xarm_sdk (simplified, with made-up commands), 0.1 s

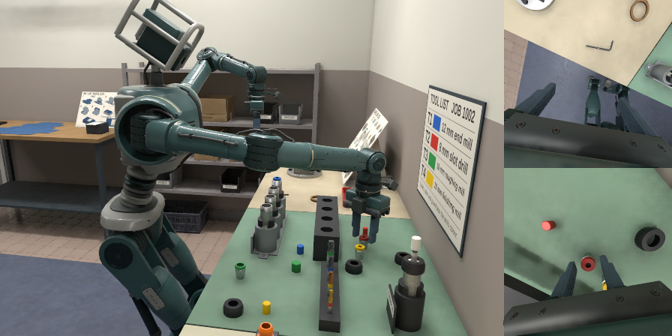R 616 -256 39, 0 0 -100, 61 -79 0, 42. L 341 239 231, 0 0 -100, 0 -100 0, 110. Base. Camera 286 -1251 512, 2 96 -27, 100 -3 0
right.set_servo_cartesian([616.3, -256.1, 38.6, -180.0, 0.1, 37.7])
right.set_gripper_position(324)
left.set_servo_cartesian([341.0, 239.4, 230.8, -180.0, 0.0, 0.1])
left.set_gripper_position(850)
base.move(0.0, 0.0, 0.0)

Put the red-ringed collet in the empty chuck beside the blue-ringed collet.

right.set_servo_cartesian([616.3, -256.1, 38.6, -179.8, -0.4, 37.7])
right.set_gripper_position(15)
base.move(-0.2, -0.1, 0.0)
